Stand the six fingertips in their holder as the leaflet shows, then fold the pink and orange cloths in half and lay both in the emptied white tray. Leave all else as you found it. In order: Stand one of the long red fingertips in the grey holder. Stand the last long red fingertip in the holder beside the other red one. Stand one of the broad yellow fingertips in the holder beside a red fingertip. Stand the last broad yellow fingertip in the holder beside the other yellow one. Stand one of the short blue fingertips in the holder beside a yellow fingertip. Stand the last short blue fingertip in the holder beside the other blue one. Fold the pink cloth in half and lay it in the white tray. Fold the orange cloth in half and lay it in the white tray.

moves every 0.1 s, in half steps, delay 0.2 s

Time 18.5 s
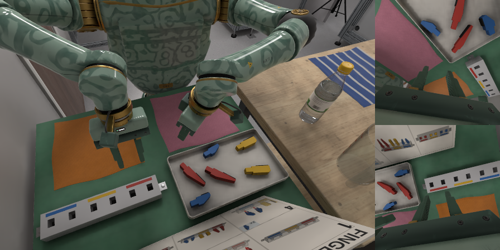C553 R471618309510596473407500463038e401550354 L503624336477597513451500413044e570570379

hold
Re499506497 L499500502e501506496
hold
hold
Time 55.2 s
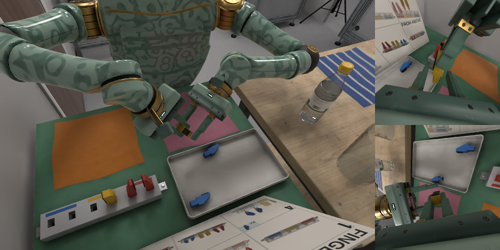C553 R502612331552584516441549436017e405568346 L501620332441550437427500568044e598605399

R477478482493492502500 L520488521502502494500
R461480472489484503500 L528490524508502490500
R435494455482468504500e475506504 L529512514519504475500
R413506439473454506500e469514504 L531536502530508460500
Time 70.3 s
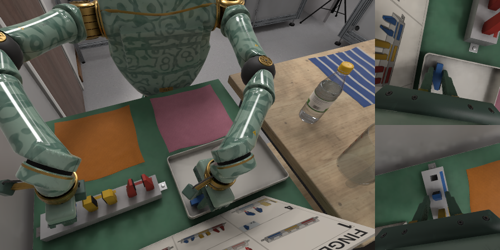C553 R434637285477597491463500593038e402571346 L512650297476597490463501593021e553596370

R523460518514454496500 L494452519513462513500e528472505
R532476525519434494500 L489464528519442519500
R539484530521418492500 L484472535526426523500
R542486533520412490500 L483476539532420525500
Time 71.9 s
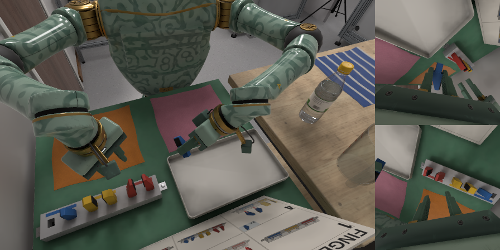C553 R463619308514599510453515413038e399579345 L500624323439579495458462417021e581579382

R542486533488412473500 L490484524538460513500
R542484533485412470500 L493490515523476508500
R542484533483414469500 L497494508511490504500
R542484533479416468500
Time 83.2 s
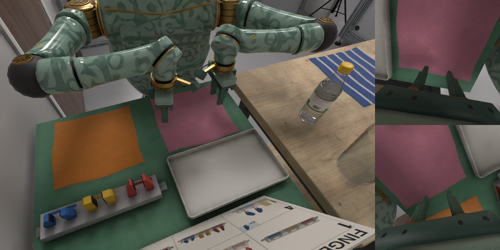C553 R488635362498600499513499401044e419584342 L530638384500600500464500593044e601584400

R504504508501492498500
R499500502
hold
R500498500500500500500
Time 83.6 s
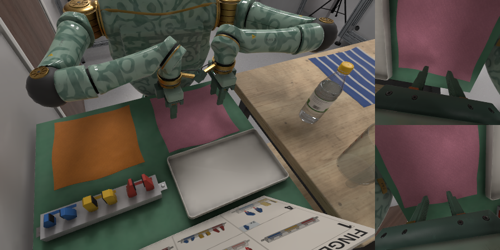C553 R491638368500600500536500407044e424590342 L530638384500600500464500593044e601584400

hold
R499500502
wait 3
R497502501 L499504502
R497510501 L497510501
R495524503500502500500 L495524503500502500500
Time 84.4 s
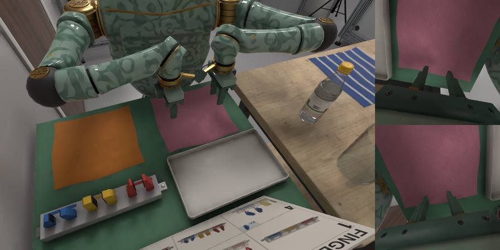C553 R491638368500600500536500407044e424590342 L530638384500600500464500593044e601584400

R492538504 L495538503
R492546504500502500500 L497546503498502499500
R495546503 L497544503
R497534503 L497534503
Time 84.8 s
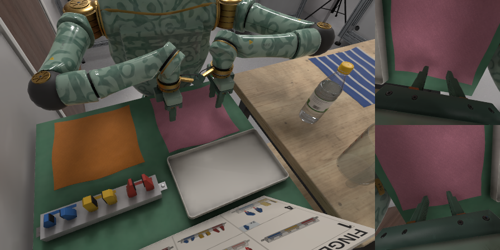C553 R490644368500600500535500406044e422594342 L529644384500600500464500593044e600588399

R499522502 L500522500
hold
R500508500
L500500500
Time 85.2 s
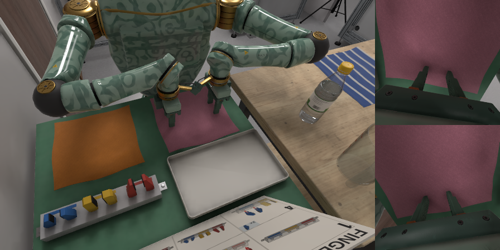C553 R489651369500600500535500406044e422599343 L528651384501600499465501594044e600594399

hold
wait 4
L501500498
hold
hold
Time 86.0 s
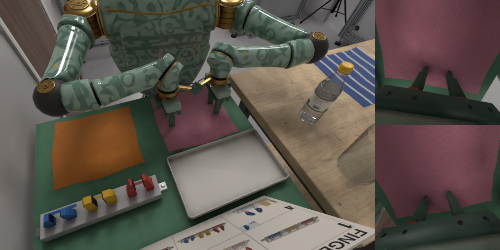C553 R489651369500600500535500406044e422599343 L528652385500600499465501594044e600594399

hold
L501502498
L501506498
L500506500
R500506500 L501508498500500500500
hold
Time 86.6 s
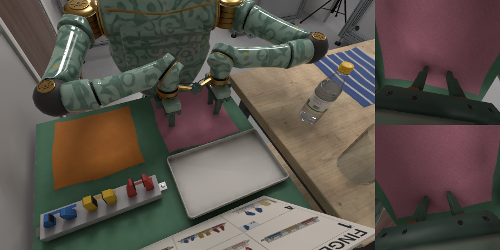C553 R489651369500600500535500406044e422599343 L529652384500600500465500594044e600594399

hold
R500506500500500500500
R500506500500500500490 L500508500500500500490
R500506500500498500490 L500508500500498500490
R500506500500498500490 L501508498498498499490
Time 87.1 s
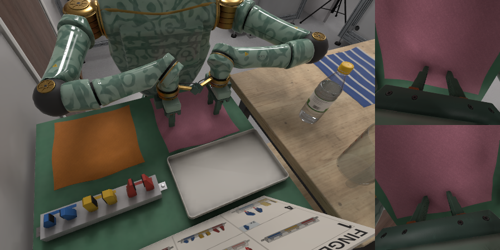C553 R489651369500600499535499406044e422599343 L529652384500600500465500594044e600594399

R500506500500498500490 L500508500500498500490
R501506498500498500490 L501508498500498500490
R501506498500498500490 L501508498500498500490
R501506498499500502490 L500508500500498500491
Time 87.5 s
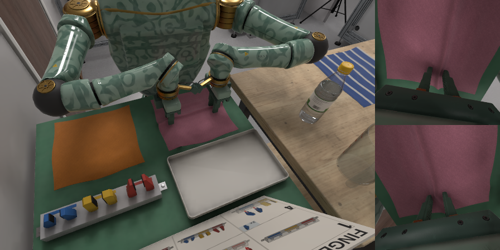C553 R489651369500600499536499407026e422600343 L528652385500600500464500593026e600594399

R500506500499500502492 L500508500500498500491
R499508497500498500493 L500508500500498500495
hold
hold
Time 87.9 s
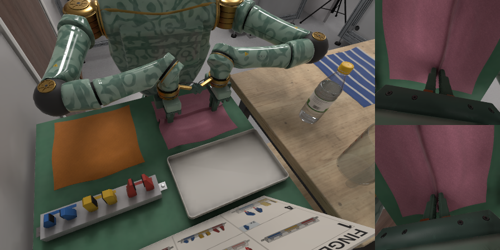C553 R489651369500600499537499407008e422599343 L528652384500600500463500593009e600594399

hold
R501504498e502510501 L503506497
R501494498 L503494497
R500478500500500500495 L501478496
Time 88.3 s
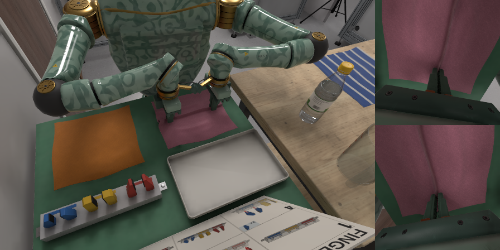C553 R489651369500600499537499407006e422600343 L528652385500600500462500593004e600594399

R500448500 L499450502
R499424502 L499426504
R499412502 L499414504
R500410500e501428503 L499410502
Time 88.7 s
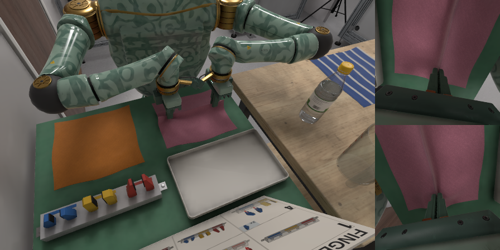C553 R489643368501600499538499407002e422596342 L529644384500600500462500593003e600590399

R500410500e502432507 L499410502
R500416500e501430511 L499414504
R500432500e503442511 L499432504
R499452502e502466507 L499452502
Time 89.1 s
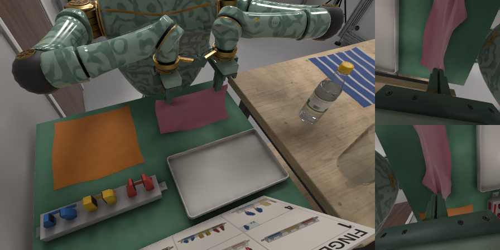C553 R489623369501600499537499407002e422579342 L529625384500600500462500593003e600575401

R500474500e501482504 L499476497500500500500
L500492500
hold
hold
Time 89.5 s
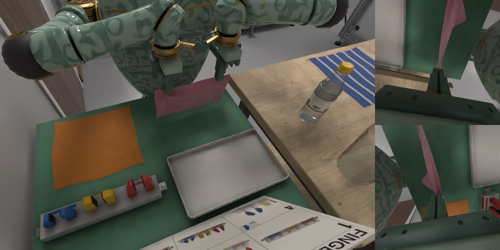C553 R489615369500600500537499407002e422570344 L528616384500600500462500593003e599567403

L500500500
hold
hold
hold
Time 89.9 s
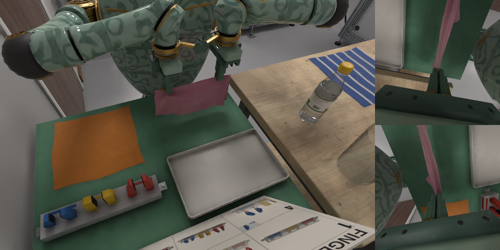C553 R489615369500600500537500407002e422570344 L528616384500600500462500592003e599567403

hold
L499500502
hold
hold
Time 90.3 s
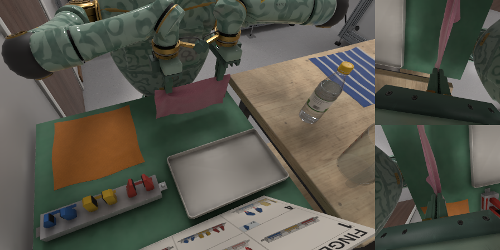C553 R489615369500600500537499407002e422570344 L528616384500600500462500592003e599567403

hold
hold
hold
R501498496 L501500498
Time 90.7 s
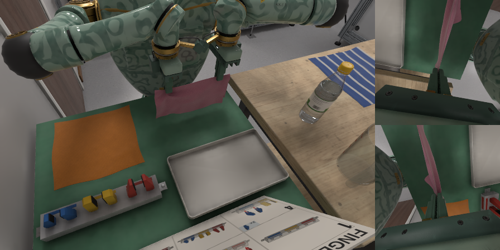C553 R489615369500600500537499407002e422570344 L528616385500600500462500592003e599567403

R505500491498500499500 L505500491498500499500
R512504477496500499500 L512502477496500499500
R521504461494500498500 L521504461494500498500
R529506444492500497500 L529506444492500497500e506524500
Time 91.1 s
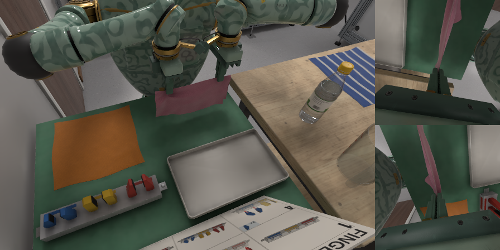C553 R490615367501600499538499407002e422571344 L529616383500600499462501593003e599567403

R535508434491498497500 L534506435491500495500e508530496
R536510430489498496500 L536506430491500495500e504526495
R537508428489500494500 L537506428491500497500e503522497
R536508430489500494500 L535508432491500497500
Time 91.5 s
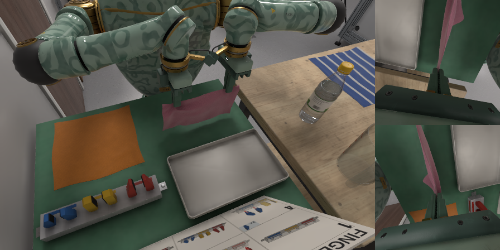C553 R497617354502600494538493408002e425574344 L536618370503600494462507592003e600572403

R535510434489500496500 L534508435489500496500
R531516439489500496500 L529514438489498496500
R527524444491500495500e522544499 L525524443489498496500
R524534447491500495500 L522532446491500497500
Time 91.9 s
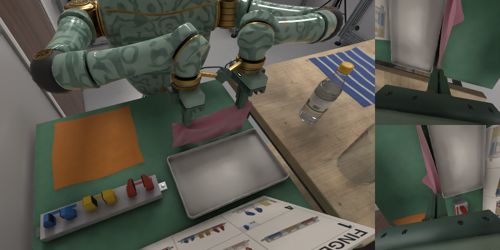C553 R505619339505599487538486409002e431579343 L543620355505599488462513592003e601576402

R521542450489500496500 L521538448491500497500
R521544450489500496500 L521542448489500496500
R520544452489500494500 L521542450489500496500
R518544451491500495500 L519544449491500497500
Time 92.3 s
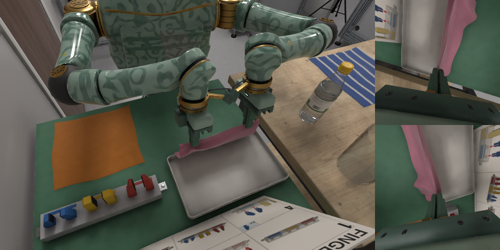C553 R510627328507598481538480410002e435589343 L549628344508598482462520591003e600584400

R518544451492498497500 L518544451
R520544452 L518542451496500499500
R520544452 L518542451
R518542453 L518542453
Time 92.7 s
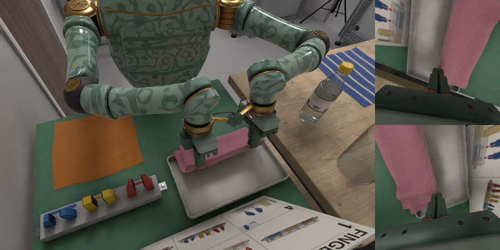C553 R514637317509597476538475411002e439598345 L553638333509597477463525590003e599592398

R516538459 L516536457
R513524466497500497500 L513524466
R511512474495500496514 L511512474496498499514
R510500476492500497500 L508500477491498497500
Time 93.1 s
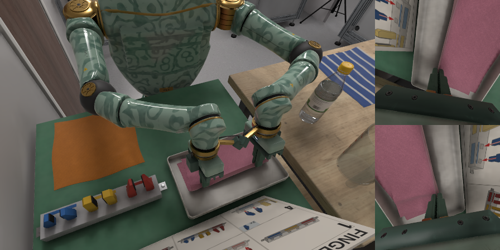C553 R518646307509597476538475411002e446603347 L557647323510597477463525590003e596599394

R510492476489500496515 L508490475489500496510
R510488476487500494500 L510488476487500496500
R508488475485500493500 L510488476485500495500
R510486476487500494500 L508486477487500496500
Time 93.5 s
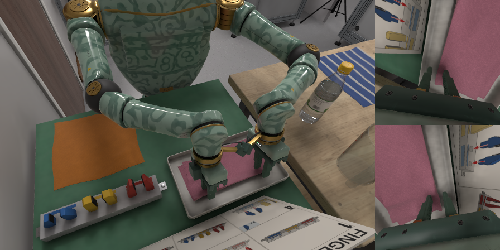C553 R520646301512595471537468413026e449603349 L559647317512595471463531588027e594600393

R509480480489500496500 L509480480489500496500
R506466489492500497500 L504466489
R500450500 L498450499
R494438506 L491438508498500499500
